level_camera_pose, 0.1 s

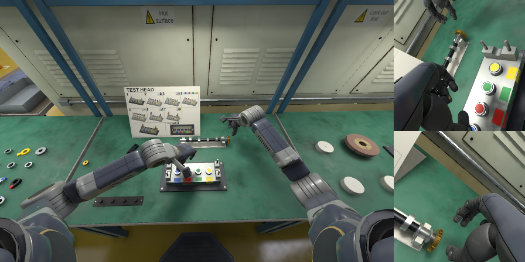R 190 586 516, 0 100 0, -4 0 100, 40, tips 15 19 124, 24 74 126, 6 74 125, -10 40 66, -21 39 60. L -44 574 311, -1 100 0, -63 0 -78, 22, tips 17 -21 108, 16 -73 110, 6 -43 76, -10 -40 66, -22 -39 59. Base. Camera 710, 0 75 66, 100 0 0
R547646379500600500496500600040t500500500i500500500m500500500r500500500l500500500 L489644328499600500437500422022t500500500i500500500m500500500r500500500l500500500 B500500500

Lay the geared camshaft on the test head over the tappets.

Rt500499501 L489644328499600500437500422062t502524517i504474516m499468545r500500499
